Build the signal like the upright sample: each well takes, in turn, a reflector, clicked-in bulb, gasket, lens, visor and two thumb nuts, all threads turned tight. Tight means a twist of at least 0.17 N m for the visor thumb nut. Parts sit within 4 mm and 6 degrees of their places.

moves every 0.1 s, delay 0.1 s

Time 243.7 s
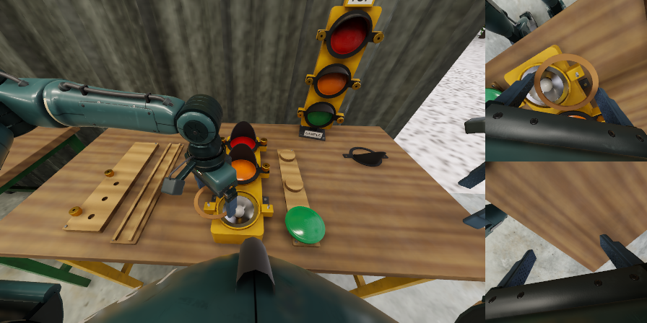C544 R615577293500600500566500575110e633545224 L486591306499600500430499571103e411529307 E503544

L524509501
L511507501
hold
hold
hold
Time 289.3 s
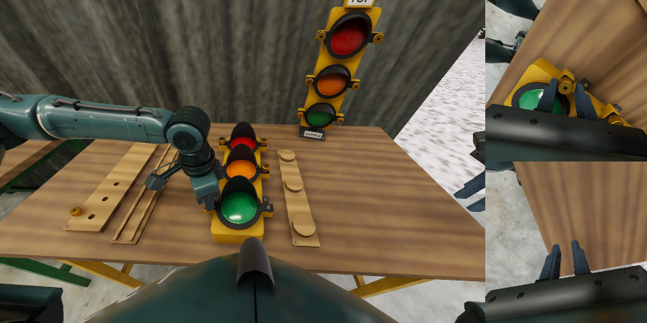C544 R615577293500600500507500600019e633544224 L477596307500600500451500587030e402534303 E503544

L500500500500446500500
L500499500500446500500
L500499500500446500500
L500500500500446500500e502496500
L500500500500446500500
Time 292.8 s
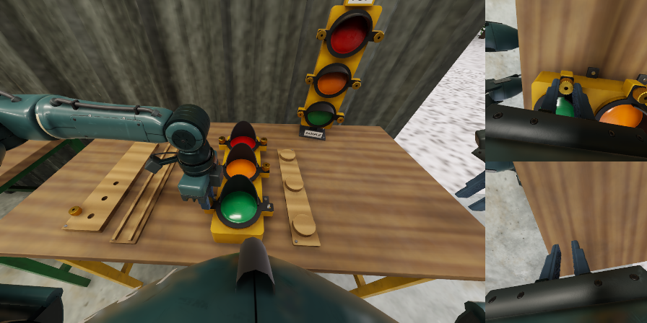C544 R615576293500600500507500600019e633543224 L477595307500600500525500597023e402534303 E503544

L500500502500552499500
L500500502500553500500e499500500
L500500502501552500500
L500500502501553499500
L500500501500554499500
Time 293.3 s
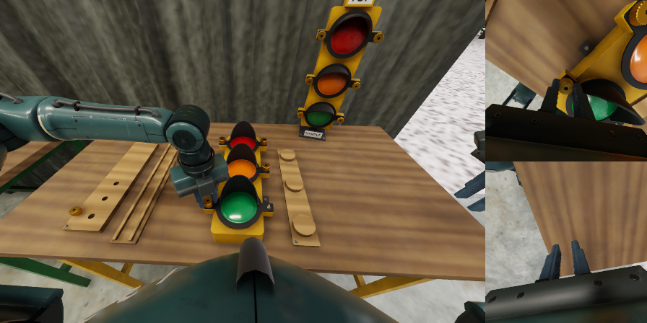C544 R615577293500600500507500600019e633544224 L477596307500600500594500535023e402535303 E503544

L501500500500554500500e502500501
L500500499500554500500
L500500499500550499500
L499500499500532500500
L499500500500512500500
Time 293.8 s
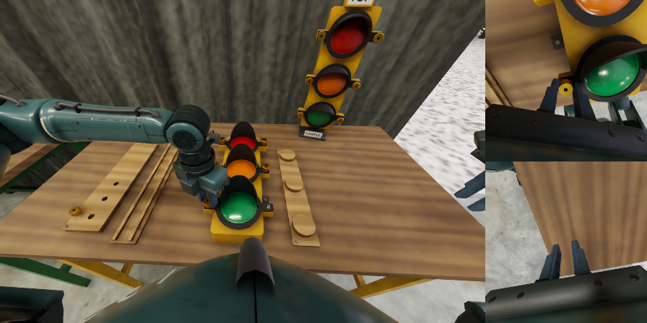C544 R615577293500600500507500600019e633544224 L477596307500600500582500443025e402536303 E503544

hold
hold
L499500500500510500500
L499500500500519500500
L499500500500515500500e501498500
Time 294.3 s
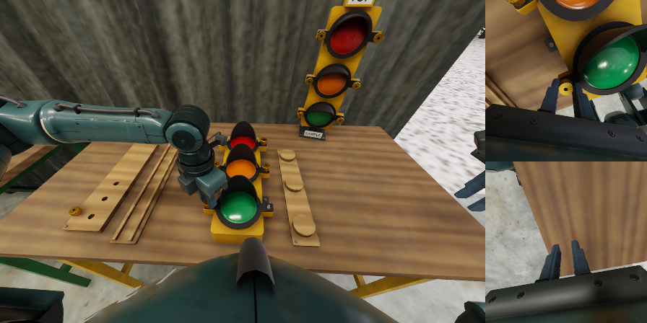C544 R615577293500600500507500600019e633544224 L477596307500600500572500430023e402537303 E503544

L499500501
hold
hold
L499500501500502500510
L499500501500502500507
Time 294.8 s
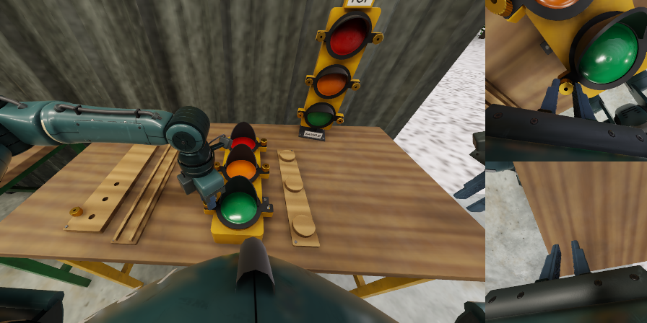C544 R615577293500600500507500600019e633544224 L477596307500600500563500422023e402537303 E503544

hold
hold
L500498500
L500489500
L497480500500498500500
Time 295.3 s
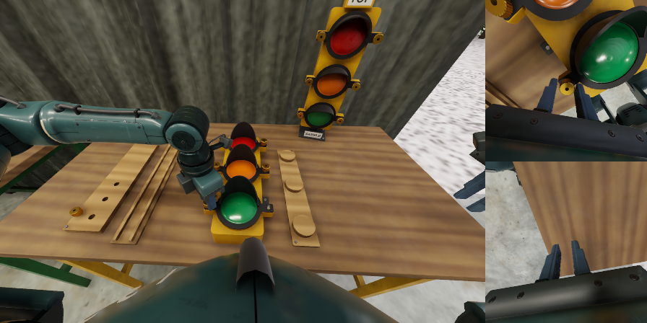C544 R615577293500600500507500600019e633544224 L477596307500600500561500421030e402537303 E503544

L480480500500488501500
L460484500500477501507
L448493499500471500500
L445500500500470500500e455504456
L445504500500469501500e459505453
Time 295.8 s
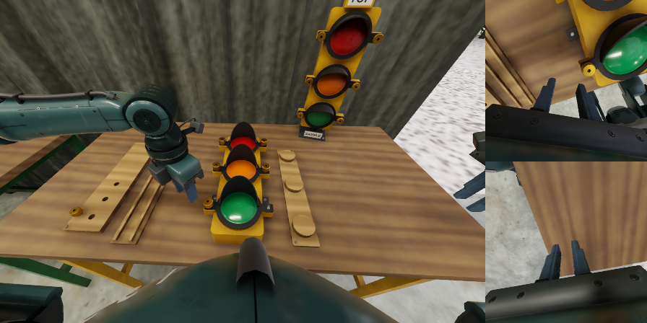C544 R615577293500600500507500600019e633544224 L463588308500600500581500442037e389534293 E503544

L446505500500469501500
L446506500500469500500
L445508500499469500500
L446508501500470501500
L446509501500470501500
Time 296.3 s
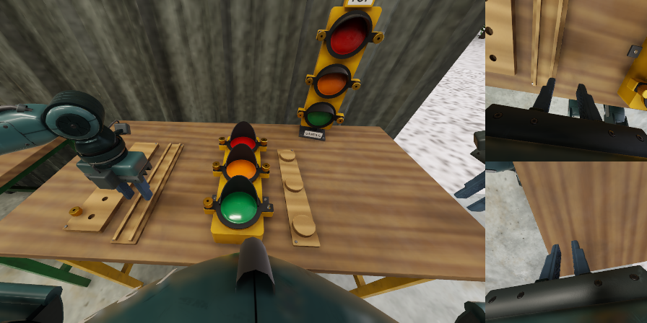C544 R615577293500600500507500600019e633544224 L432590308501600500600499497037e370539266 E503544

L445510501500469501500
L446510500500470500500
L447511501500470500500
L447512501500470501500
L447513501500471501500
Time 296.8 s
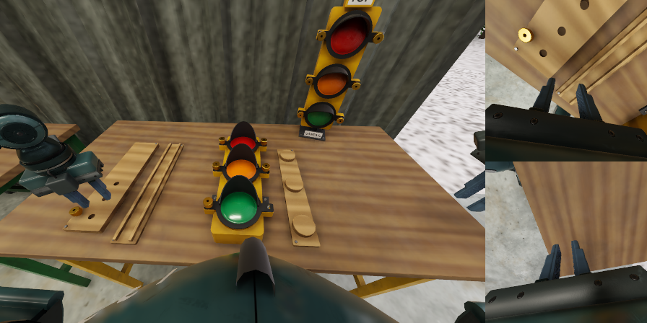C544 R615577293500600500507500600019e633544224 L403596309500600500585500552037e364543244 E503544

L450514501500472500500e501504482
L460515500500478500500e501504489
L474513500500485501500e501502494
L487507501500492501500e501500498
Le500500500
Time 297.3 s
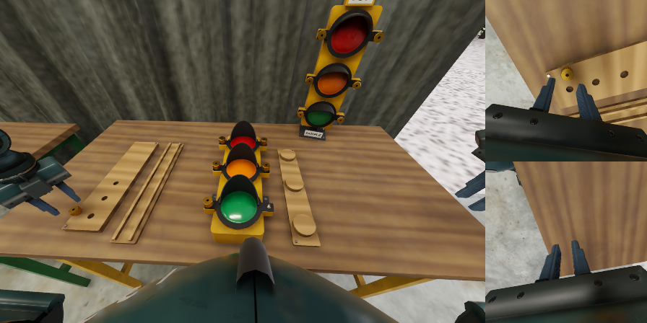C544 R615576293500600500507500600019e633543224 L380603309500600500554500584037e364544235 E503544

hold
L501500500
L500501500
L501507502
L502512504
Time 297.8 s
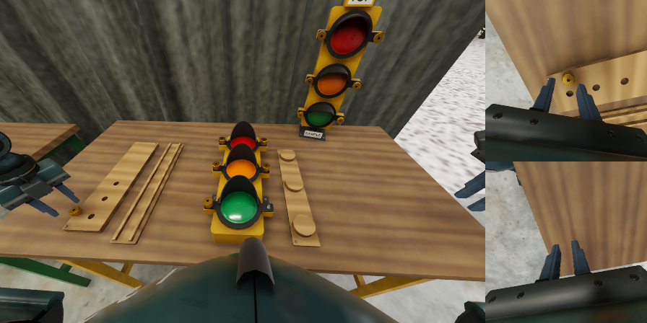C544 R615577293500600500507500600019e633544224 L378604309500600500553501585037e364544235 E503544

L501514503501500500500
L500513501
L500511500
L500509500
L500506500
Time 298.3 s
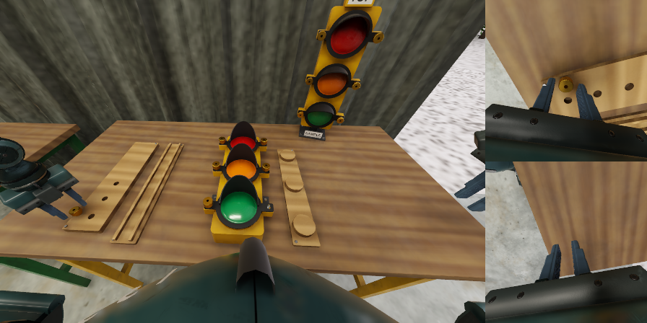C544 R615577293500600500507500600019e633544224 L379610310500600500553500585037e364544237 E503544

hold
hold
L500499500500500500463
hold
hold
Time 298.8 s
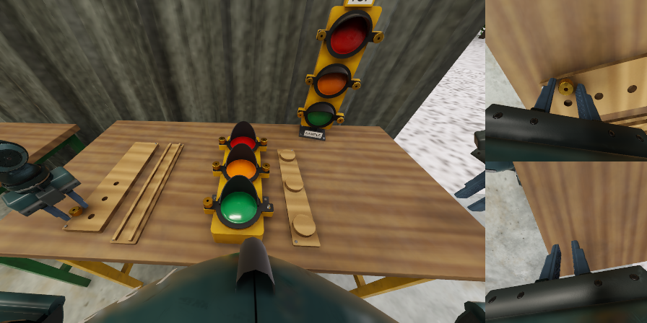C544 R615577293500600500507500600019e633544224 L379612310499600500553500585030e364544237 E503544

hold
hold
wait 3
L504490500500498500500
L510479500500494500500
L524474499500485500500
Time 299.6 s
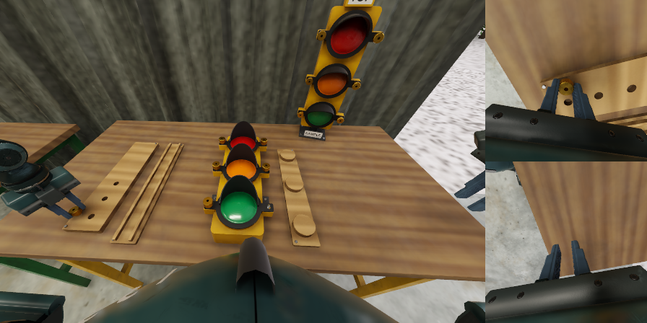C544 R615577293500600500507500600019e633544224 L379610310500600500552500586023e364544237 E503544

L539475498499476500500
L549479498499470500500
L552483498499467499500
L553486498499466499500
L553487498499466500500
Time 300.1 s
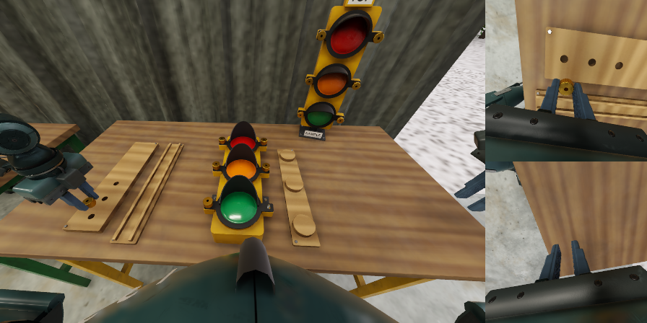C544 R615577293500600500507500600019e633544224 L400598309499600500510500599023e364543242 E503544

L552489498500466500500
L554490498500465500500e510491539
L554491498499465500500e513488545
L553492498500465500500e518488547
L554493498500465499500e522489547
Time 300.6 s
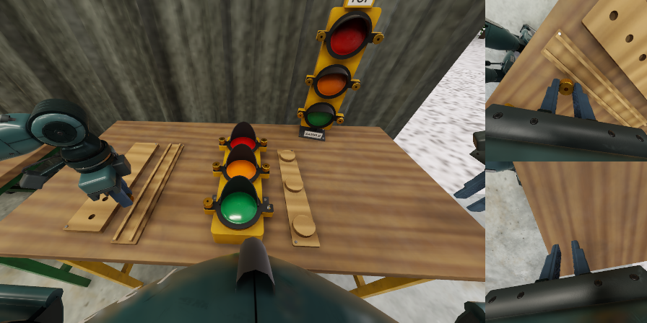C544 R615577293500600500507500600019e633544224 L429592308499600500449499586023e369540263 E503544

L553493498500465499500e529487548
L553493499499465500500
L554494499500465500500
L554494499500465500500
L553495498500465500500
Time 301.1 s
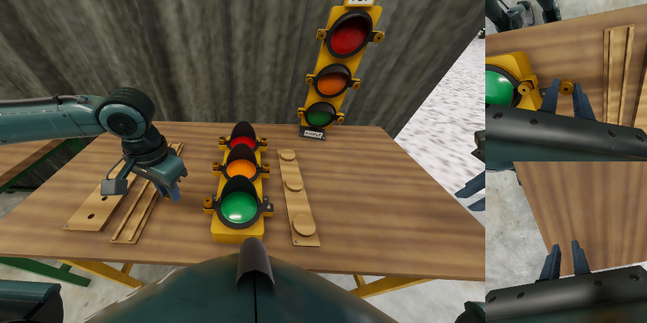C544 R615577293500600500507500600019e633543224 L459588306499600500407499538023e386532290 E503544

L555495499500464499500
L554496499501465499500e551487528
L554497498501465500500e554486524
L554498498500465500500e554489519
L553499499500466500500
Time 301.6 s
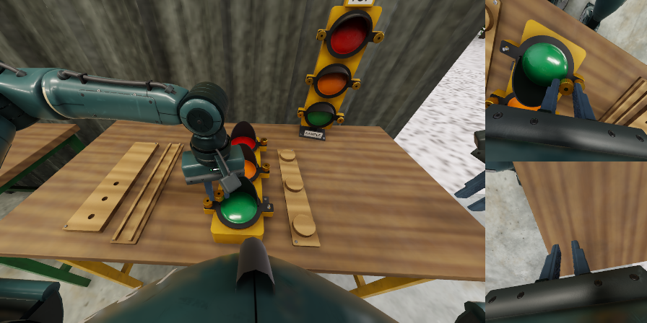C544 R615577293500600500507500600019e633544224 L489586305499600500404499474023e414526307 E503544

L551501499501467500500
L541504499501473499500
L527505500500482499500
L514504501500490499500
hold
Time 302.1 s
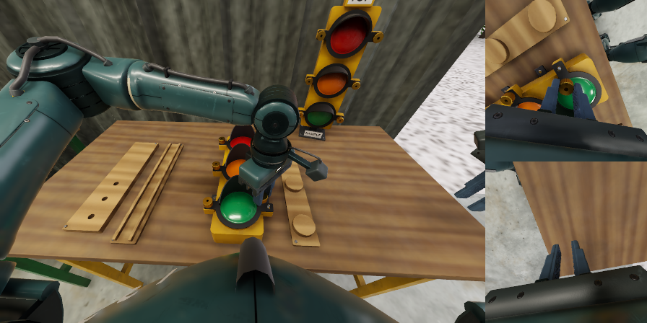C544 R615577293500600500507500600019e633544224 L512587304499600500430500429023e438524312 E503544

hold
hold
hold
L504509501
L509518502
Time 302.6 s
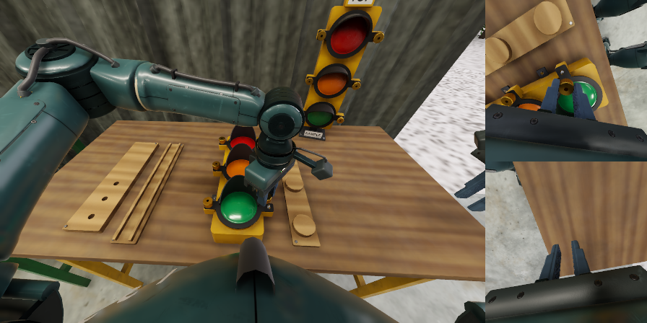C544 R615577293500600500507500600019e633544224 L514588304500600500432500427023e439524312 E503544

L507518502
L502513501
L500507500
hold
hold
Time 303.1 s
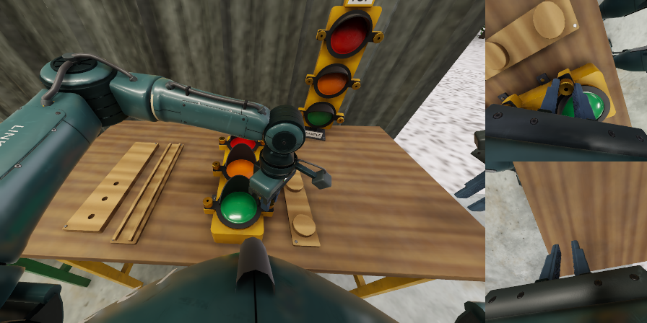C544 R615577293500600500507500600019e633544224 L516595305500600500432500427023e442528313 E503544

hold
L500502500
L500504500500504500500
L500503500500523500500e501501500
L499503500500544500500
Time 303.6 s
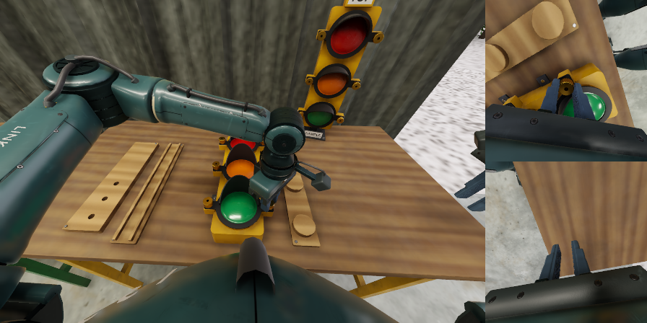C544 R615577293500600500507500600019e633544224 L516596305500600501427501432023e442528313 E503544

L499503500500554500500
L499503500499556500500e500506501
L499502500499556501500
L499502500500556500500
L499502500500557500500
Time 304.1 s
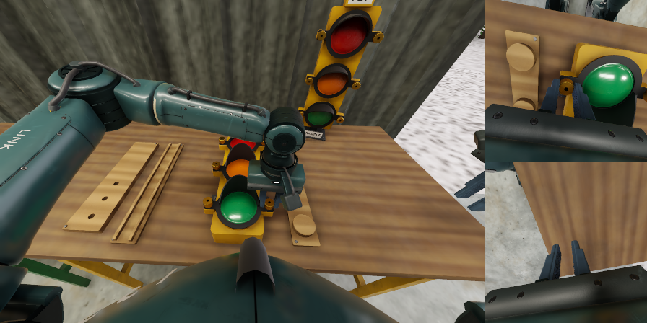C544 R615577293500600500507500600019e633544224 L516596305500600500403500524023e442530314 E503544

L498502500500557500500e499505501
L498502500500557500500
L498502500500556500500
L498502500500557501500e500503500
L498502501500557501500
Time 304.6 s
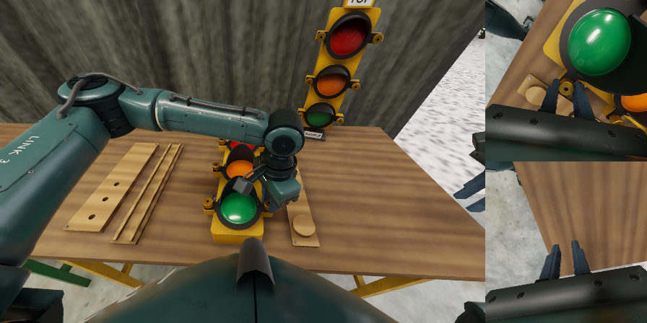C544 R615578293500600500507500600019e633544224 L516596305501600500471500596023e441534314 E503544

L498502501500556500500
L498502501500556500500e500502500
L498502501500556501500
L498502501500556501500
L498502501500557500500e500502500
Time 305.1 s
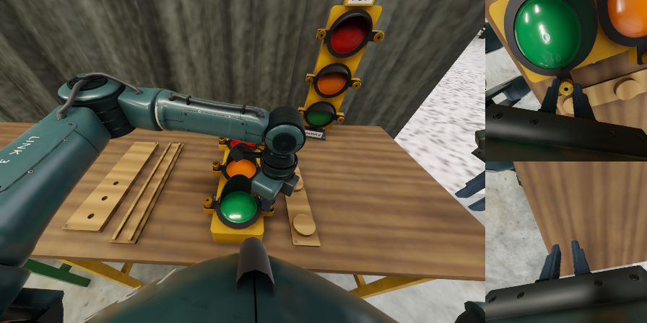C544 R615576293500600500507500600019e633543224 L516595305500600500568499573023e441535314 E503544

L498502501500557500500
L498502501500557500500
L498502502500556500500
L499502502500556500500e501501500
L499502502500556500500
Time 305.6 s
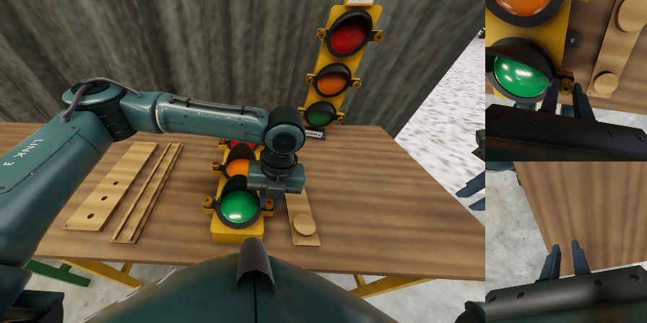C544 R615576293500600500507500600019e633543224 L516595305500600500597500478023e441537314 E503544

L499502501500556500500
L499502501500557500500
L499502501500556500500e500500500
L499502501500553500500
L499502501500534500500
